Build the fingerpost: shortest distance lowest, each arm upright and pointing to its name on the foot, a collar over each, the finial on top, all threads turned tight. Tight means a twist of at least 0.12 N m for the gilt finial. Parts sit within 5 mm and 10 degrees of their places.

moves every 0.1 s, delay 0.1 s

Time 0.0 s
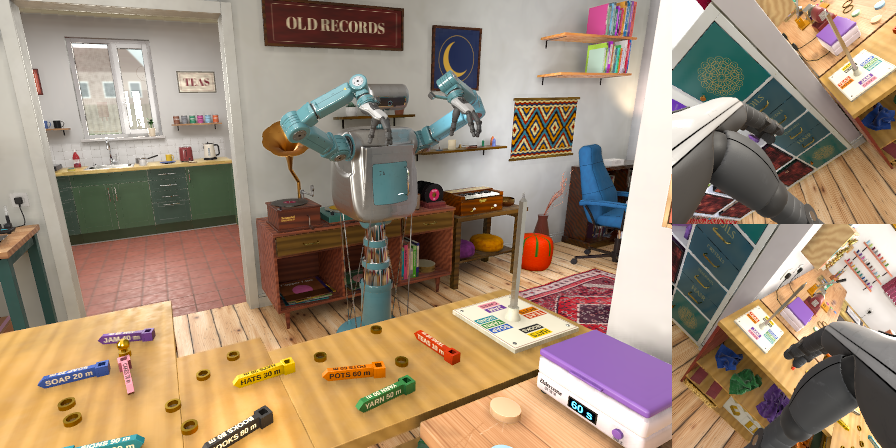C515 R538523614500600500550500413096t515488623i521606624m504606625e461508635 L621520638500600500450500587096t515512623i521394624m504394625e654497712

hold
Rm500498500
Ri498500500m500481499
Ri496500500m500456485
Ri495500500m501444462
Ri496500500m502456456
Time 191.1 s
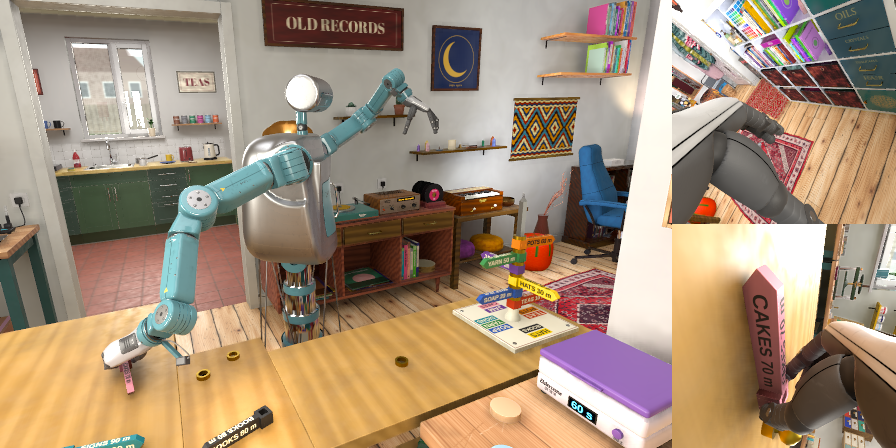C515 R370636454459567562416500446012t515527625i515565626m506543575e412553492 L582517648500600500401500511096t515512623i521394624m504394625e531505708

Rt502518494i503483493
Rt502519494i503483493m500500497
Rt502520494i503481493m500500497
R500499500m500500497
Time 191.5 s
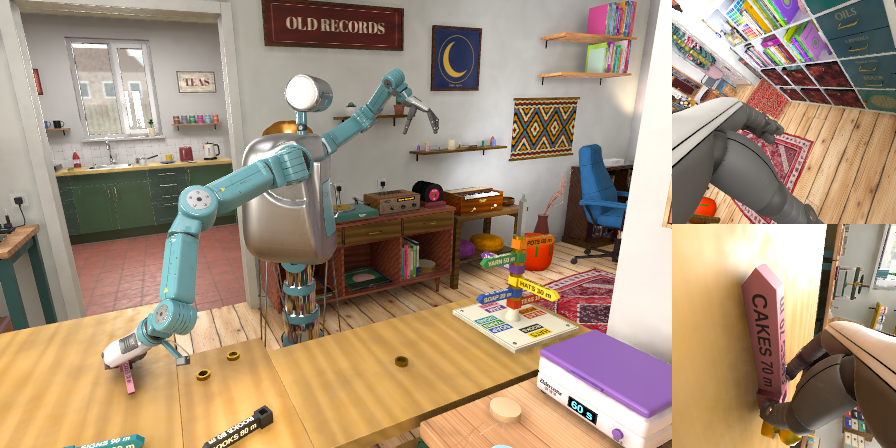C515 R370636454459567562416500446010t515528624i516564625m507543571e412553492 L582517648500600500401500511096t515512623i521394624m504394625e531505708

R500492500i503481494m500500497
R500484500m500500497
R503473500500499500500
R508465498500497500500m500500497
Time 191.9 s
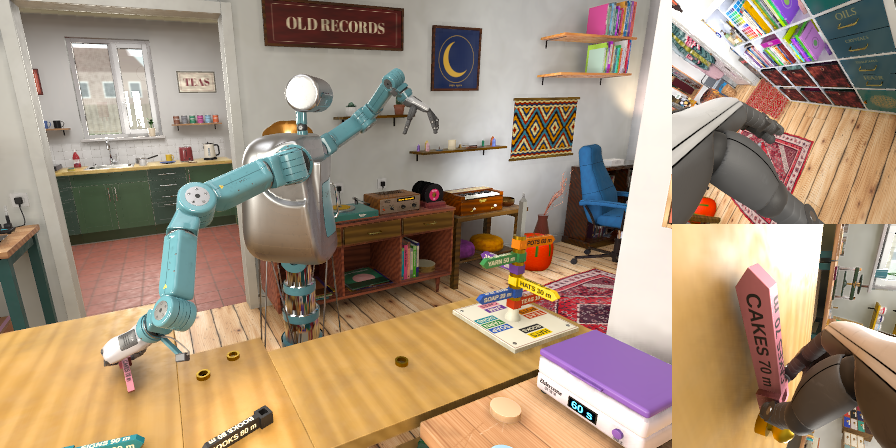C515 R371631454459567562416500446010t515528624i516564625m507544568e409547493 L582517648500600500401500511096t515512623i521394624m504394625e531505708

R524462494500491500500
R541463490500485500500m500500497
R553467487501481500500
R558471485501479500500
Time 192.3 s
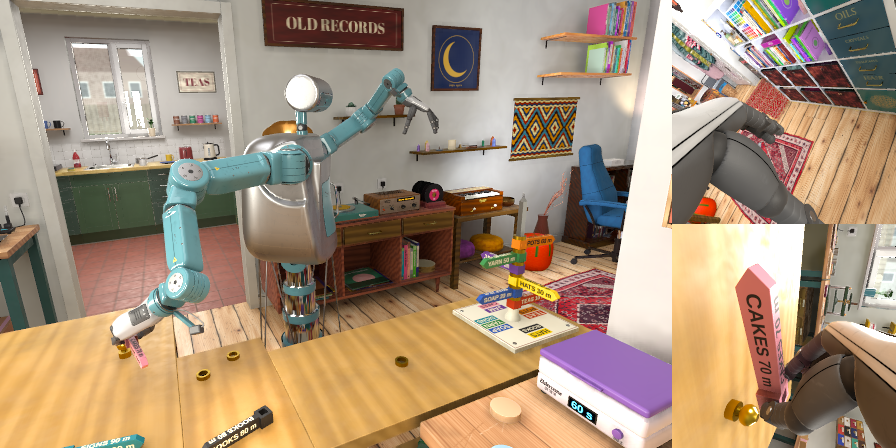C515 R383615451450567554426499432010t515528624i516564625m507544565e407532493 L582517648500600500401500511096t515512623i521394624m504394625e531505708

R561475485500477499500m500501499e507481494
R561476485500477499500e508486493
R561477486500477500500e511489490
R562478488500477500500e513491488
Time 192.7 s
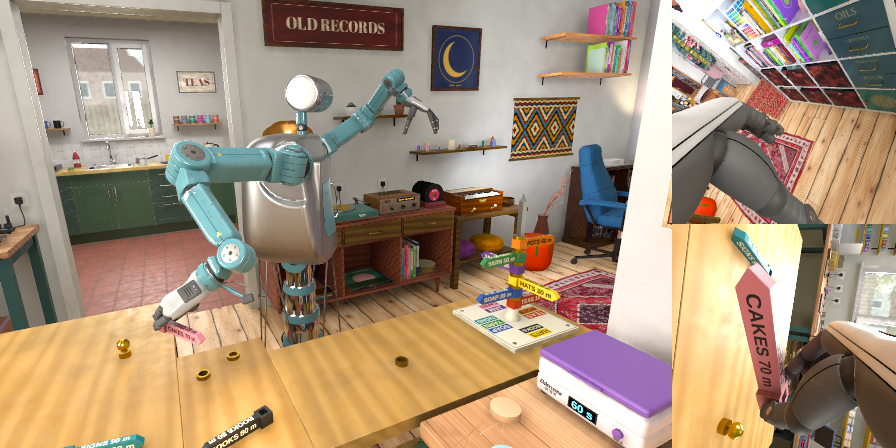C515 R408604446435568534453500412011t515528624i516564625m507544563e411524490 L582517648500600500401500511096t515512623i521394624m504394625e531505708

R562479490500477499500e513493488
R562479493500476499500e513495488
R562480496500476500500e514498487
R563481499500477500500e515500486
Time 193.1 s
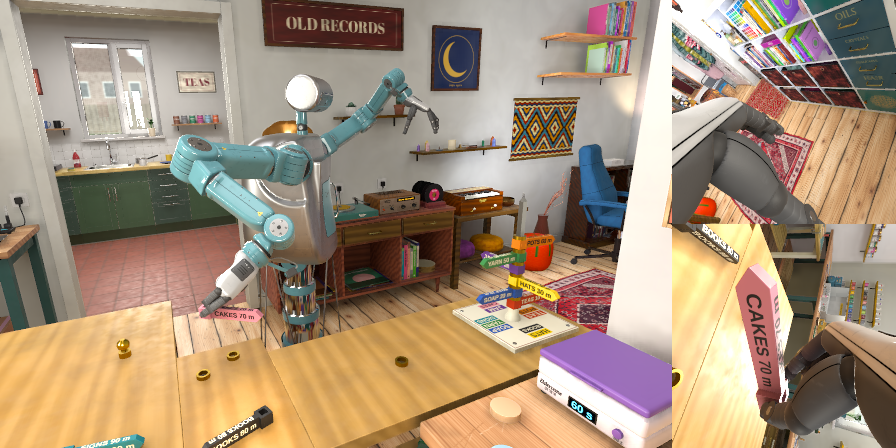C515 R435595442427568509487500401011t515528624i516564625m507545563e417522485 L582517648500600500401500511096t515512623i521394624m504394625e531505708

R563481501501477499500e516502486
R562481504501477499500
R562482508500478499500
R561482511500478500500
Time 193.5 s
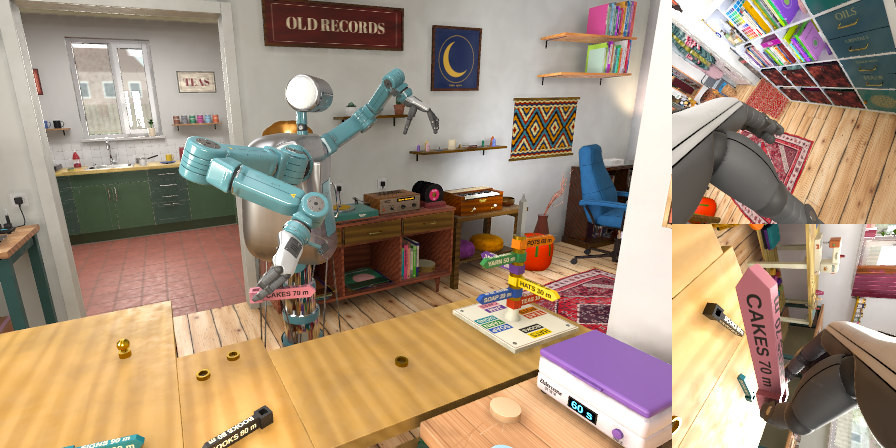C515 R462587443429569485521500402011t515528624i516564625m507545563e426523479 L582517648500600500401500511096t515512623i521394624m504394625e531505708

R561482512500478500500
R561481512500478499500
R560480511500479499500e528513484
R559478511500479500500e530514485
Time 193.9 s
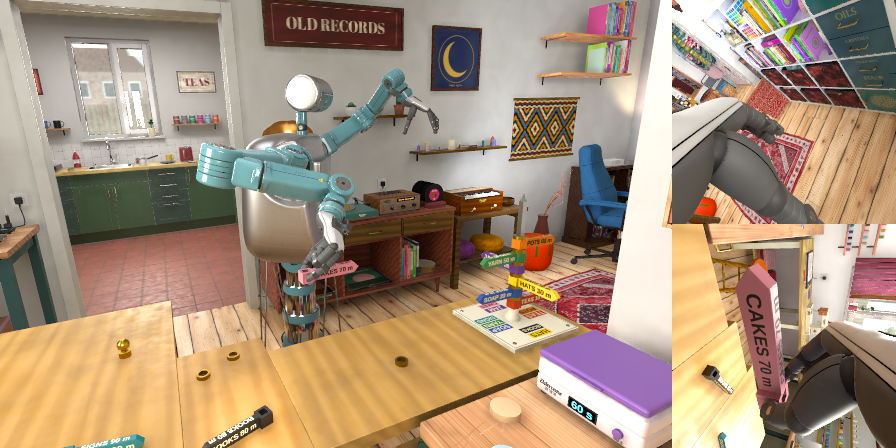C515 R489579449438569463552500414011t515528624i516564625m507545563e438527472 L582517648500600500401500511096t515512623i521394624m504394625e531505708

R559476510500479500500e533512487
R558475510501480499500
R557472509501480499500
R556471509500480500500
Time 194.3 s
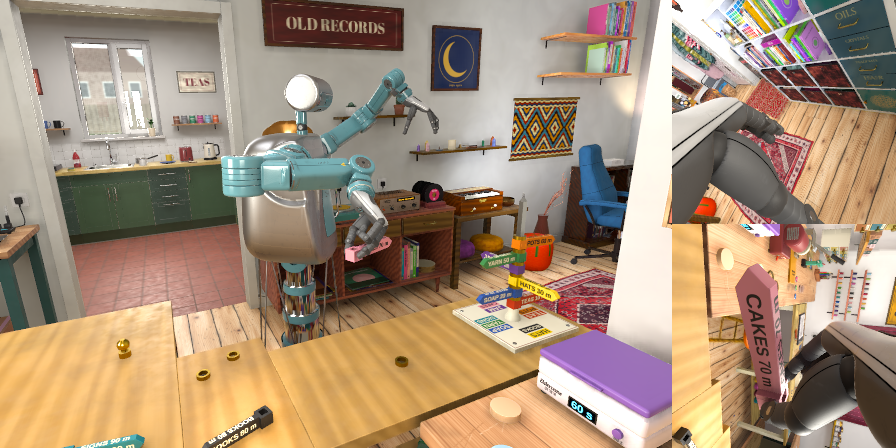C515 R514568454453570447575500434011t515528624i516564625m507545563e453532468 L582517648500600500401500511096t515512623i521394624m504394625e531505708

R556471509500481499500
R556471510500481499500
R557473512500481499500
R557476515500481500500
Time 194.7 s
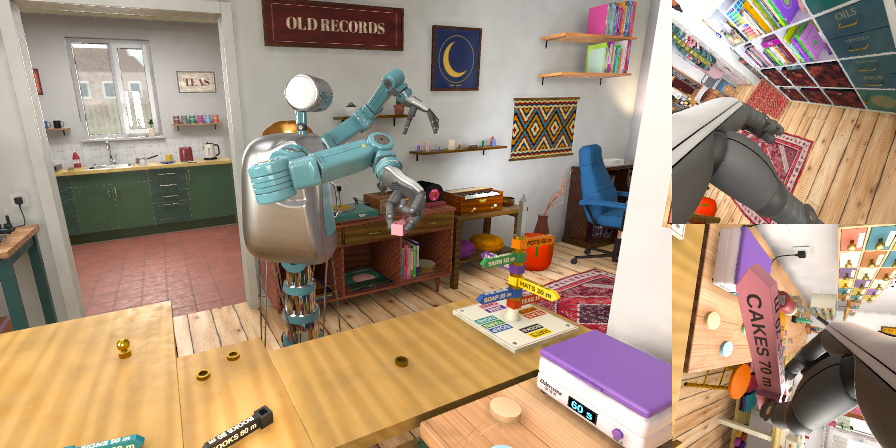C515 R539555459470570436590500457011t515528624i516564625m507545563e471534468 L582517648500600500401500511096t515512623i521394624m504394625e531505708

R558480517500481500500
R558483519500480499500t503519494i502482494
R558486522501480499500e539499509
R557488524501481499500e538497511
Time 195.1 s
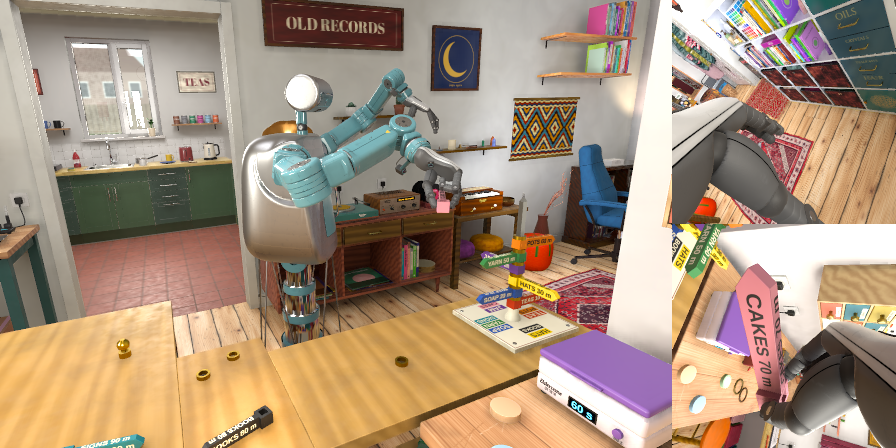C515 R564547467489571430599500485011t516528624i515564625m507545563e489535471 L582517648500600500401500511096t515512623i521394624m504394625e531505708

R557491525500481499500e536497513
R557493526500481499500
R557495527500482500500
R557496527500482500500
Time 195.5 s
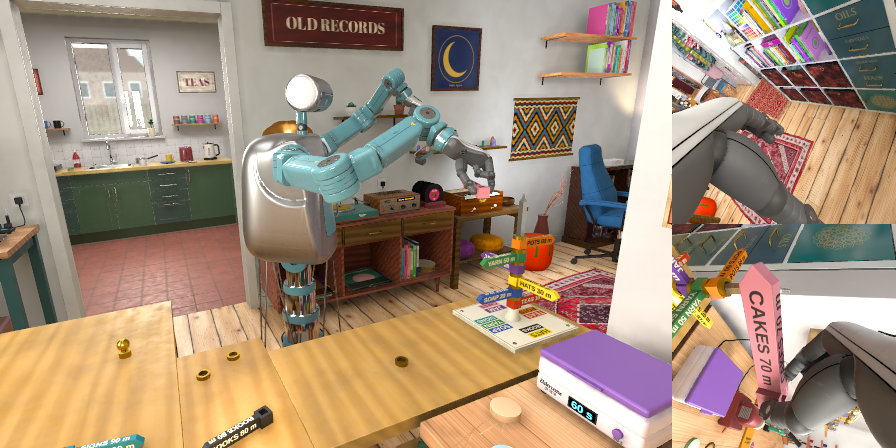C515 R589543480508572431599500512011t516529624i515564625m507545563e505534479 L582517648500600500401500511096t515512623i521394624m504394625e531505708

R554496525500482499500
R548496522501484499500
R535497516501488499500
R522499510500493499500
